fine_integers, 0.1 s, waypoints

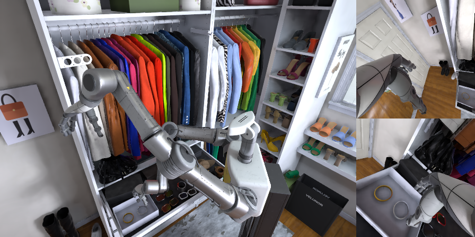R 638 6 124, 0 -1 -100, 81 -58 0, 84, tips 10 1 134, 25 101 135, 6 101 135, -11 102 131. L 699 240 820, 0 0 -100, -100 0 0, 104, tips 9 10 133, 25 -112 135, 6 -113 135, -11 -113 131. Camera 269 774 1234, 13 -85 -52, -99 -16 0
63754,612,12419,27890,14343,-45,8410,1041,79,13421,2476,10102,13548,643,10115,13524,-1108,10176,13139,69852,24006,82030,22202,-22190,-35,10370,876,994,13308,2487,-11246,13485,647,-11253,13532,-1136,-11328,13127

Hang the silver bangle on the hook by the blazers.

63753,682,7326,27884,14347,-49,8418,1057,81,13421,2471,10060,13551,643,10130,13525,-1109,10161,13140,69834,24070,82037,22213,-22198,-22,10370,877,993,13308,2487,-11246,13485,647,-11253,13532,-1136,-11328,13127
